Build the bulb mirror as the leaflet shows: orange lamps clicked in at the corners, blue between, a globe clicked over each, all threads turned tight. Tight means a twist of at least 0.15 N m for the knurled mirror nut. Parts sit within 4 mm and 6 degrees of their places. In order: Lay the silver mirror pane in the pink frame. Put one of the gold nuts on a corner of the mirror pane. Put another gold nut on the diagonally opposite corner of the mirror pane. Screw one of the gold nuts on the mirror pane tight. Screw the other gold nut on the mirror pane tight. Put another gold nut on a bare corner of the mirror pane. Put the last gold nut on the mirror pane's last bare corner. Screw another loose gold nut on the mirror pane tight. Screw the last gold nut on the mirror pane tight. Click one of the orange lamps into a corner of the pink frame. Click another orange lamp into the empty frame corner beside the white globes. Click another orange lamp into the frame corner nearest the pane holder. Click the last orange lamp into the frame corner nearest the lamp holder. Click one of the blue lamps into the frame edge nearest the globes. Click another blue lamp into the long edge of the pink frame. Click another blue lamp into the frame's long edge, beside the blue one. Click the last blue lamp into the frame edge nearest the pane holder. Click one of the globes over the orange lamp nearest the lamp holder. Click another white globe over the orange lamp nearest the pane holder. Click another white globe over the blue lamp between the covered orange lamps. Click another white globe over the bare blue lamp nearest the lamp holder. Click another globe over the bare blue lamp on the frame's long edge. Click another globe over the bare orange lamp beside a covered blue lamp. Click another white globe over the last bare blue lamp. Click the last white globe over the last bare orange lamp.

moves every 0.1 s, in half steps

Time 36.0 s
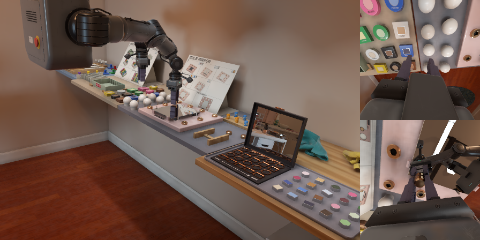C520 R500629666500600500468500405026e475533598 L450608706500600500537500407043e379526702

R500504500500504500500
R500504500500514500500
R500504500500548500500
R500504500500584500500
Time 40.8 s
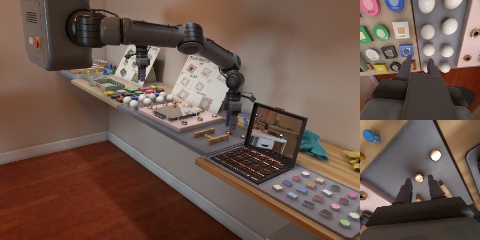C520 R567634591500600500521500402041e514533548 L450608706500600500537500407043e379527702

R495538504
R499528502501500498500
R502514501
hold
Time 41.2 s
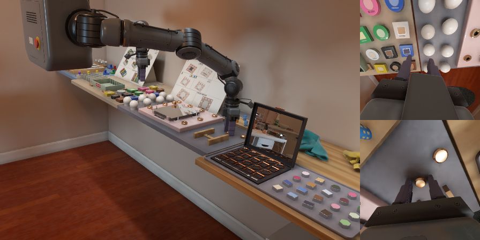C520 R566640592500600500521500402041e513537550 L450608706500600500537500407043e379527702

hold
R500500500500500500460
R501500498500500500460
R500500500500500500460
hold
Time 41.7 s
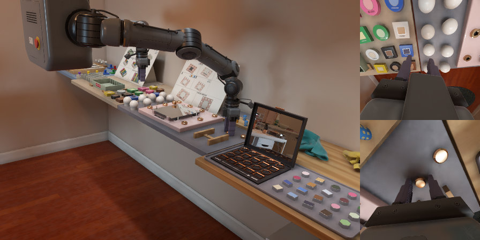C520 R566640592500600500521500402036e513537550 L450608706500600500537500407043e379527702

hold
R500500500500500500471
R498496499 L504502498500500500492
R486480503500492500500 L518504485500498500500e519488495
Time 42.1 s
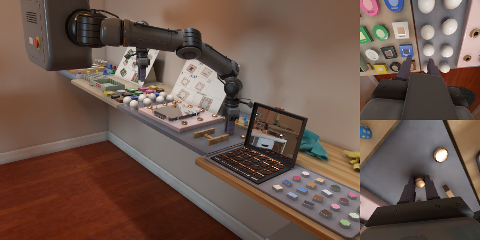C520 R565639592500600500522500402027e513536549 L451609705500600500538500407043e379527702

R472464509500482500500 L536508470500496500500
R448464518500474500500 L558512458500494500500
R421472527499468502500 L571518444500492500500
R407476531499464502500 L575518437500490500500
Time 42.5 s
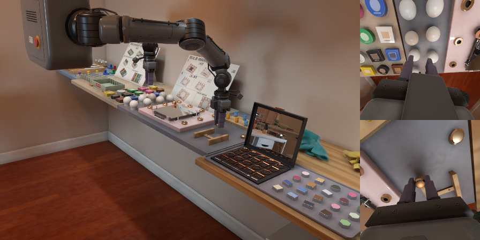C520 R551632597500600500543500410027e516528543 L464612694500600500542500409035e391527697

R404478531500464500500 L575518440500490500500
R407480531500464500500 L577518441500492500500e587444445
R407480531499466502500 L577518441500492500500e587430436
R406480532501466503500 L578512447502490501500
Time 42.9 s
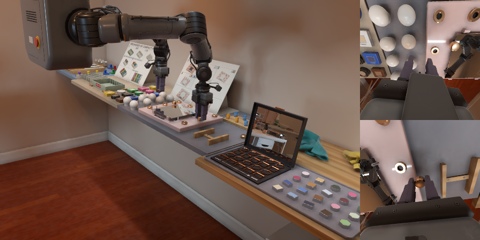C520 R530627604500600500566500425027e516522541 L481616681499600500549500413035e410521685

R405482530499464502500 L575518440500490500500
R410482530500466500500 L574520439500492500500
R413488529500468500500 L572522445501492498500
R431500522500472500500e491492530 L556526457501494498500
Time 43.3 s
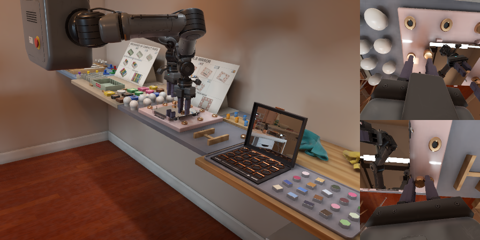C520 R511624611501600500583499444027e515519546 L497620668499600500555500416035e426527667

R453510516501480503500 L533528473500496500500
R475510511501490503500 L516518489
hold
hold
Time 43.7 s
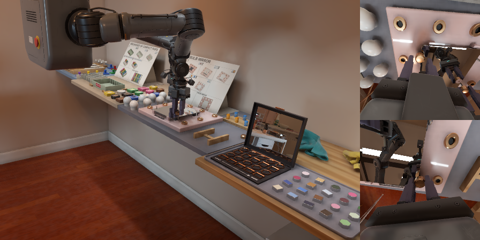C520 R506626612500600500587500450027e514519549 L500624665499600500556500417035e431531658

hold
R501512498 L500512500501500498500
R501522498 L502524501
R499518497 L500526500
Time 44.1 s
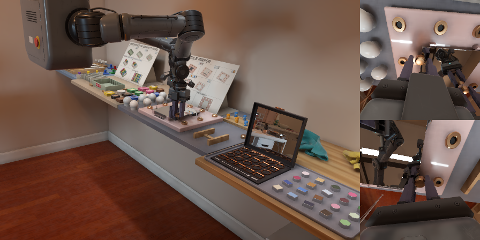C520 R506628612500600500587500450027e514521549 L500626666500600500556500417035e431533658

R500506500501500498504 L501518498500500500486
R500502500501502498500 L500510500500502500500
R500502500500510500500 L500504500500512500500
R500502500500536500500 L500500500500550500500
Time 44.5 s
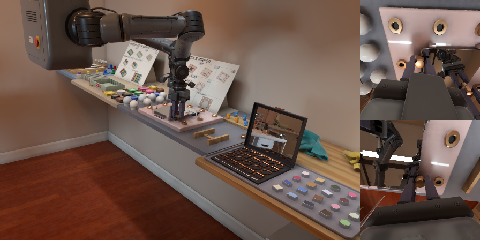C520 R506629612500600500583500444027e514521549 L500629665500600500547500412027e431534657

R500502500500562500500 L499500502500586500500
R500502500500572500500 L499500502500600500500
R500502500500572500500 L499500502500604500493
R500502500500572500500e502512497 L499500502500604500504e499490502
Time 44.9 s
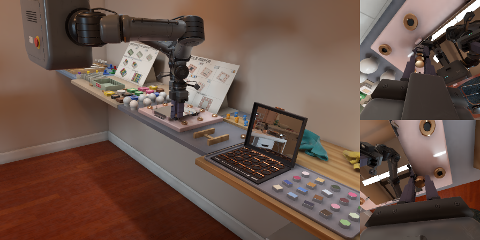C520 R506629612500600500543500410027e514525548 L500629665500600500472500404027e431531658

R500502500500574500500 L499500502500604500500e497498501
R500502500500574500500 L499500502500604500500e498502499
R500502500500574500500 L499500502500604500500e498502499
R500502500500572500500 L499500502500604500500e500496500
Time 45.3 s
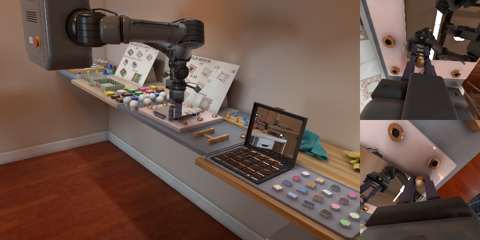C520 R506629612500600500488500401027e515528547 L500629665500600500411500454027e431531658

R500502500500572500500 L499500502500606500500e497496501
R500502500500574500500 L499500502500604500500e497500501
R500502500500574500500 L499500502500604500500e497502501
R500502500500572500500 L499500502500604500500e498502499
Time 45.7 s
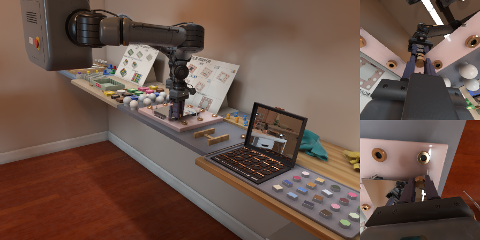C520 R506629612500600500437500423027e515531546 L500629665500600500405500533027e431530658

R500502500500572500500 L499500502500604500500e498502499
R500502500500572500500e501504498 L499500502500604500500e498500499
R500502500500572500500e500496500 L499500502500604500500e497498501
R500502500500572500500 L499500502500604500500e497498501
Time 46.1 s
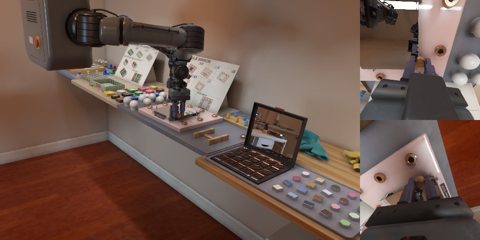C520 R506629612500600500405500468027e515532545 L500629665500600500458500591027e431530657

R500502500501572498500 L499500502500604500500e499500502
R500502500501572498500e501500498 L499500502500604500500e497500501
R500502500500572500500e501490503 L499500502500604500500e497502501
R500502500500572500500 L499500502500606500500
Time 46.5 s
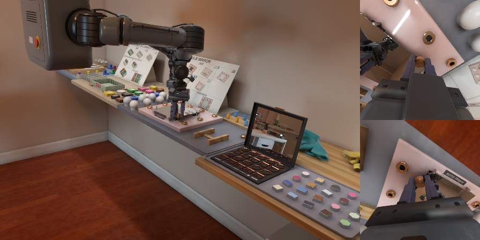C520 R506629612500600500403500524027e515532545 L500629665500600500537500593027e431530658

R500502500500572500500e499508497 L499500502500606500500e501496503
R500502500500572500500e500494500 L499500502500604500500e499504502
R500502500500572500500 L499500502500604500500e499500502
R500502500500572500500 L499500502500604500500
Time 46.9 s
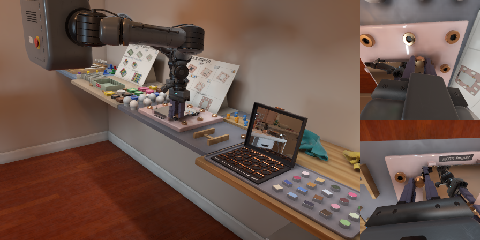C520 R506629612500600500430500572027e515533545 L500629665500600500593500537027e431530658

R500502500500566500500e500508496 L499500502500596500500
R500502500500540500500 L499500502500560500500
L499500502500520500500
hold
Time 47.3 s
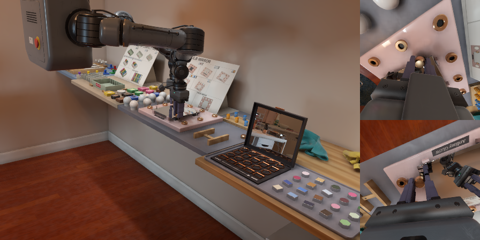C520 R506629612500600500450500587027e515534545 L500629665500600500600500502027e431527658

R500502500501500498500
hold
hold
R500502500500496500510 L499500502502496501510
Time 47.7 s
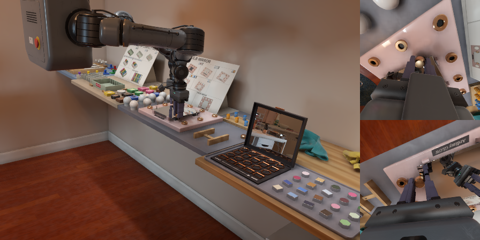C520 R506629612501600500450500587027e515534545 L500629665500600500600500502027e431527658

R500502500500486500508 L499500502502488501508
R500502500500452500500 L499500502500456500500
R499502502500416500500 L499500502500424500500
R499498502500402500500 L499500502500412500500
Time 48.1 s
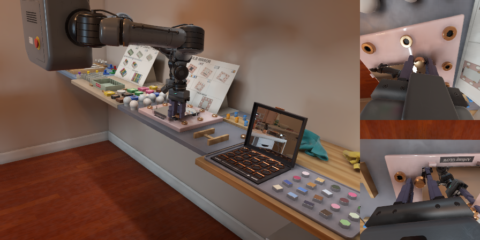C520 R506629612501600500417500556037e515533545 L500629666500600500591500542035e431529658

R500498500500400500500e500474512 L501500498500410500500
R500500500500400500500 L501500498500410500500
R500500500500400500500 L501500498500410500500
R500500500500400500500 L498502499500410500500
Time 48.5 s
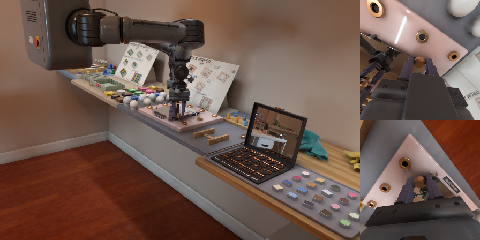C520 R506629612500600500402500482035e515528546 L500629666500600500542500591035e431534657

R500500500498400499500e497476512 L501500498500410500500
R500498500498400499500 L500500500500410500500
R500498500500400500500 L500500500500410500500
R500500500500402500500e495472513 L500500500500410500500
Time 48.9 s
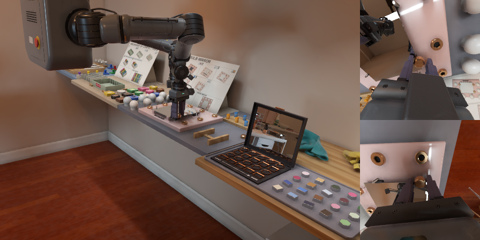C520 R506629612500600500442500419035e514523548 L500629666500600500473500596035e431537657

R500500500500402500500 L501500498500412500500e501500498
R502500501500400500500 L500500500500410500500
R500500500498400499500 L499500502500410500500e498498503
R500500500500400500500 L498500499500410500500
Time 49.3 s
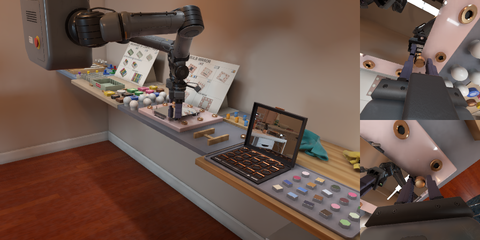C520 R506629612501600500506500400035e513517552 L500629666500600500423500564035e431538657

R500500500499400502500e499494502 L500500500500410500500e499500502
R500500500500402500500 L500502500500410500500
R500500500500402500500e501502498 L500500500500410500500e502498501
R500500500500400500500e503508495 L498500499500410500500
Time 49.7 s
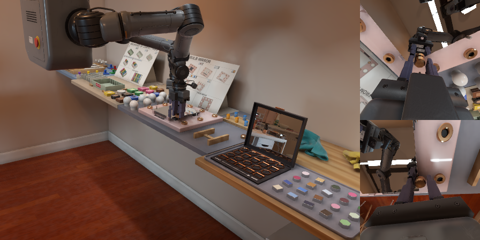C520 R506629612500600500580500440035e512516552 L500629666500600500400500490035e431538657

R501500498500400500500e501504498 L500500500500410500500e502496501
R500500500500400500500e500500500 L500500500499410502500
R500500500500400500500e499500502 L500498500500410500500e503500499
R500500500500400500500e500502500 L498500499500408500500e499498506
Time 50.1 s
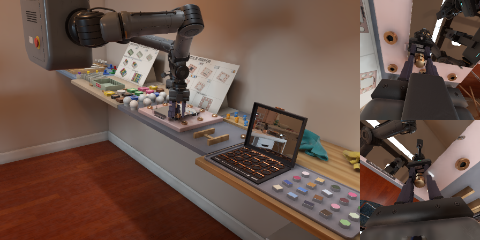C520 R506629612500600500599500513035e513516552 L500629665500600500430500428035e431538656

R499500502500400500500e500500500 L499500502500408500500
R500500500500402500500e500500500 L500500500500410500500e501500498
R500498500500408500486e500500500 L501500498500418500486e500494500
R500500500500446500500 L500500500500452500500
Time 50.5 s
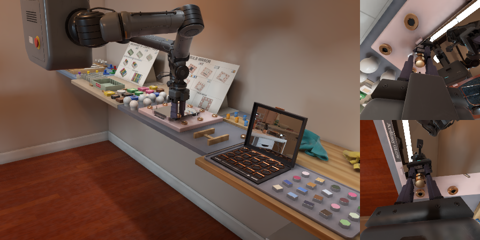C520 R506629612500600500567500574035e513516552 L500629666500600500487500401035e431537656

R500500500500494500500 L500500500500494500500
R500500500500546500500 L500500500500542500500
R500500500500584500500 L501500498500576500500
R500500500500598500500 L499500502500588500500
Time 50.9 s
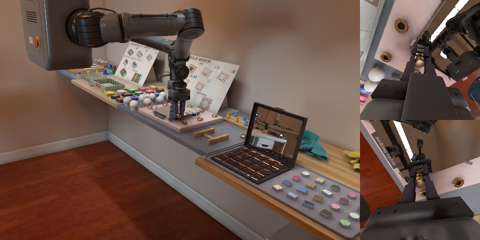C520 R506629612500600500592500540027e513519551 L500629665500600500451500413027e431536657

R500500500500598500493 L500500500500590500500e499476506
R500500500500598500504 L500500500500590500493
R500500500500600500500 L500500500500590500504
R500500500500600500500 L500500500500590500500
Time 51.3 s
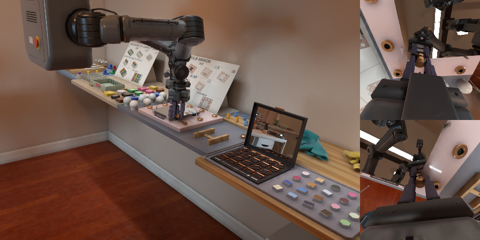C520 R506629612500600500594500465026e514525548 L500629666500600500406500465027e431532658

R500500500500600500500e502518492 L500500500500590500500e498490499
R500500500501600498500 L500500500500590500500e498498499
R500500500501598498500 L499500502500590500500e497500501
R500500500500600500500 L499500502500590500500e497502501
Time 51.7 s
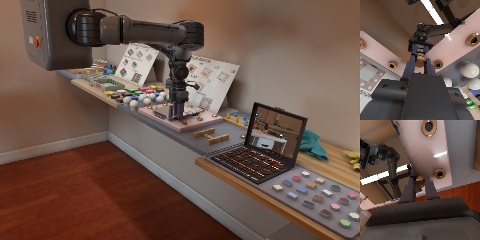C520 R506629612501600500543500410027e515529546 L500629666500600500406500534027e431530658

R500500500500600500500 L499500502500590500500e497500501
R500500500502600501500 L499500502500590500500e497500501
R500500500502600501500e500506496 L499500502500590500500e497500501
R500500500500600500500e500496500 L499500502500590500500e497498501
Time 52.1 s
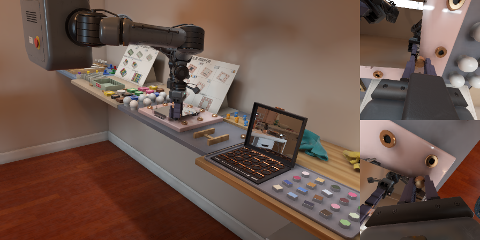C520 R506629612500600500467500406027e515533545 L500629665500600500450500587027e431531657

R500500500500598500500 L499500502500590500500e497498501
R500500500500600500500e500498500 L499500502500590500500e497502501
R500500500500600500500 L499500502500590500500e497502501
R500500500501600498500e500504500 L499500502500590500500
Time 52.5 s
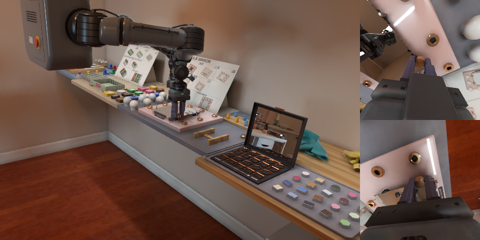C520 R506629612500600500410500455027e515533545 L500629665500600500518500598027e431531657

R500500500501600498500e499494502 L499500502500592500500e499498502
R500500500500600500500 L499500502500592500500e499506502
R500500500500600500500e500500500 L499500502500590500500e499502502
R500500500500600500500e499496502 L499500502500590500500e499498502
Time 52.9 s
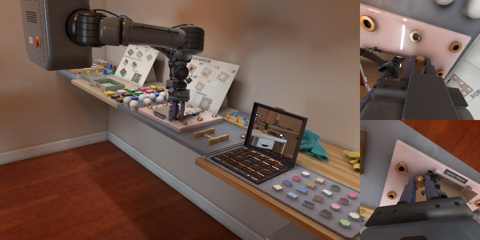C520 R506629612500600500405500531027e515533545 L500629665500600500577500563027e431530658

R500500500500600500500 L499500502500590500500
R500500500500600500500 L499500502500590500500
R500500500500592500510e499512497 L499500502500584500510
R500500500500552500508 L499500502500550500508e500494500
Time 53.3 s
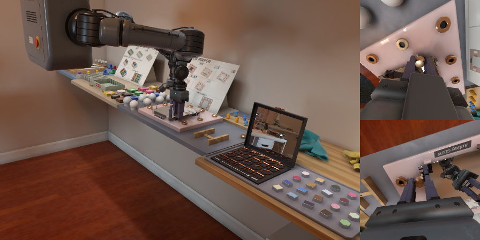C520 R506629612500600500447500585027e515535544 L500629665500600500600500505027e431527658

R500500500500506500500 L499500502502506501500
R500500500500456500500 L499500502500458500500
R500500500500416500500 L503500499500424500500
R499500502500402500500 L500500500500412500500
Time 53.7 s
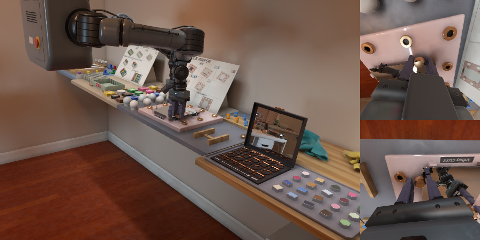C520 R506629612500600500417500556035e515534545 L500629666500600500591500542035e431530658

R499500502500400500500e499478509 L499500497500410500500
R500500500500400500500 L499500502500410500500
R500500500500402500500 L502500501500410500500
R501500498500402500500e501476510 L500500500500410500500
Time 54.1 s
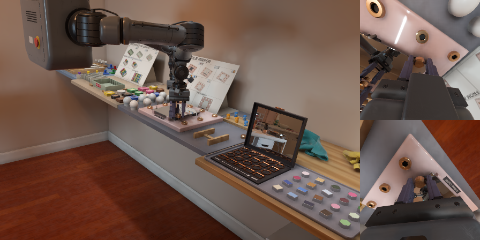C520 R506629612500600500402500483035e515530546 L500629666500600500542500591035e431534658

R500498500500400500500 L499500497500410500500
R500498500500400500500 L500500500500410500500
R500500500500400500500 L502500501502410501500
R500500500500400500500e497476510 L500502500500410500500
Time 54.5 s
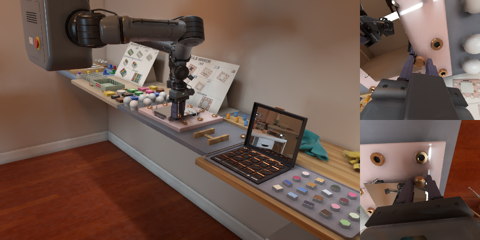C520 R506629612500600500442500418035e514525548 L500629666500600500474500596035e431538657

R500500500500408500500 L499500497500416500500e500498500
R499500502500444500500 L499500502500450500500
L500500500500484500500
R501500498500498500500
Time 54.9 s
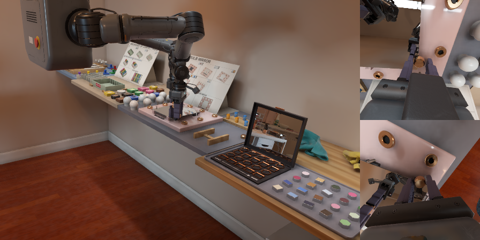C520 R506629612500600500474500404035e514522549 L500629666500600500445500583035e431538657

hold
hold
R500500500500458500500 L500500500500462500500
R500500500500414500500 L500500500500422500500e503498499
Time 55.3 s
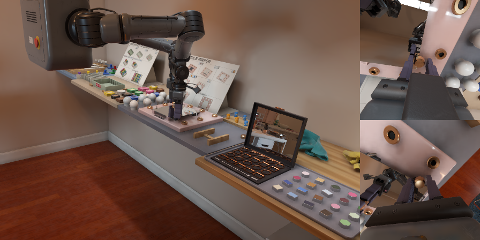C520 R506629612500600500496500400035e514521549 L500629666500600500428500570035e431538657

R499498502500402500500 L500500500500410500500
R500500500500402500500e492472516 L500498500500410500500e502500501
R500500500500400500500e497484505 L500500500500410500500
R500500500500400500500 L500500500500410500500e500500500
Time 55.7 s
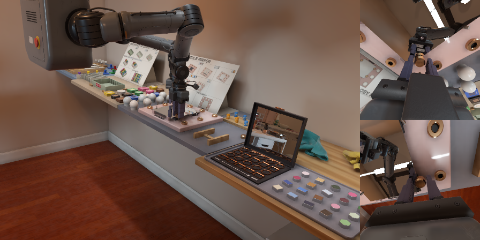C520 R506629612500600500567500426035e513516552 L500629666500600500400500507035e431538656

R501500498500400500500e500502500 L499502497500410500500e501494503
R500498500500400500500 L500500500500410500500
R500500500500402500500e501504498 L500500500500410500500e501500498
R499500502500400500500 L500500500500410500500
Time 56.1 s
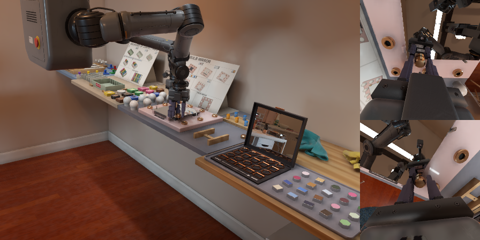C520 R506629612500600500600500494035e512516552 L500629666500600500419500442035e431538656

R501502498500400500500e501504498 L500498500500410500500e500498500
R500498500500400500500 L498500499499410502500
R500500500500400500500e501502498 L500500500500408500500e500498500
R502500501500408500486 L500502500500416500486
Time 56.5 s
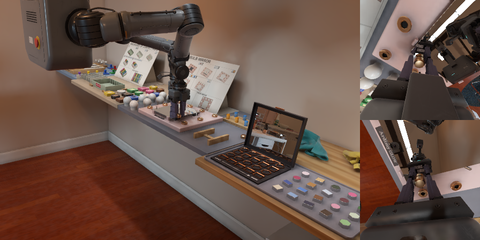C520 R506629612500600500576500565035e512516552 L500629666500600500476500403035e431538656

R500502500500448500500 L498500503500452500500e500494504
R500498500500494500500 L498500499500496500500
R498500499500544500500 L500498500500542500500
R500500500500584500500 L500498500500576500500
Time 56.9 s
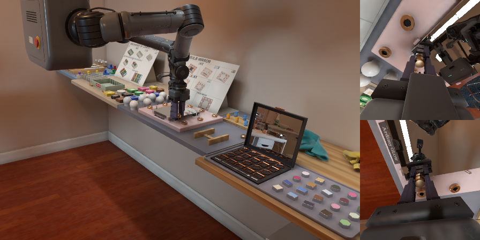C520 R506629612500600500582500557027e513516552 L500629665500600500467500406027e431537657

R500500500500598500500 L500498500500588500500
R500500500500600500493 L500498500500590500493
R500500500500600500504 L500498500500590500500
R500500500500600500500 L500498500500590500500
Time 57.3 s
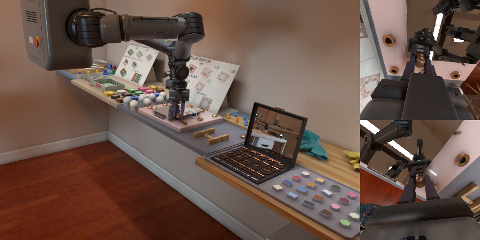C520 R506629612500600500599500483027e514522549 L500629666500600500414500449027e431533658

R500500500500598500500 L500500500500590500500
R500500500500600500500 L500500500500590500500
R500500500501600498500 L500500500500590500500e500494500
R500500500501600498500e501516494 L500500500500590500500e498502499
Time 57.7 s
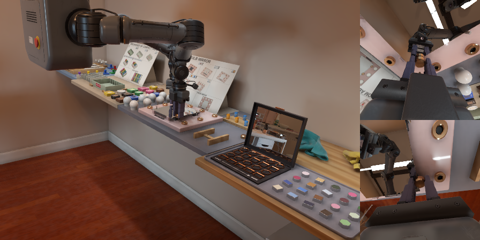C520 R506629612500600500559500419027e515528547 L500629666500600500401500517027e431530658

R500500500500598500500 L500500500500590500500e498504499
R500500500500600500500 L500500500500590500500e498502499
R500500500500600500500 L499500502500590500500e500498500
R500500500500600500500 L499500502500592500500e500498500
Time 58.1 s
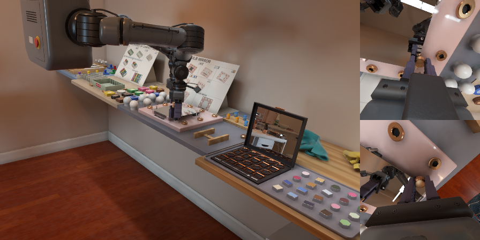C520 R506629612500600500496500400027e515532545 L500629666500600500429500571027e431531657

R500500500500600500500e501502498 L499500502500592500500e500500500
R500500500500598500500 L499500502500590500500e497500501
R500500500500600500500e499504497 L499500502500590500500e497500501
R500500500501600498500e498494499 L499500502500590500500e497500501
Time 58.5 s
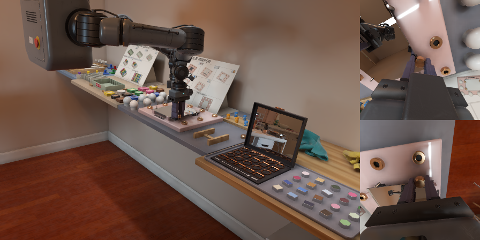C520 R506629612500600500427500432027e515533545 L500629665500600500492500600027e431531657

R500500500501600498500 L499500502500590500500e497498501
R500500500500600500500e498500499 L499500502500590500500e497500501
R500500500502600501500e500494500 L499500502500590500500e497500501
R500500500500600500500 L499500502500590500500e497500501
